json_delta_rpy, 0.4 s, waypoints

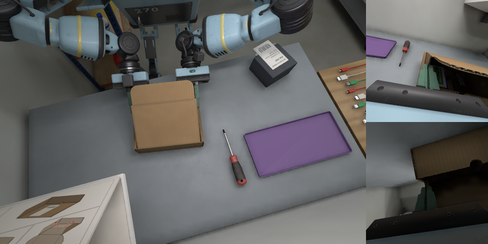R 536 -105 102, 88 0 -47, 1 100 1, 2. L 535 102 100, 96 2 -30, 3 -100 3, 2. Base. Camera 801 62 703, -32 -1 -95, 8 100 -4

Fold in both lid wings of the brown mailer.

{"right": {"position": {"x": 5.2, "y": 1.7, "z": 15.9}, "rotation": {"roll": -0.7, "pitch": 6.4, "yaw": 0.7}, "grip": 0.22}, "left": {"position": {"x": 3.0, "y": -1.3, "z": 15.8}, "rotation": {"roll": 0.9, "pitch": 6.9, "yaw": -1.3}, "grip": 0.19}, "base": {"forward": 0.1, "left": 0.0, "turn_left": 0.0}}
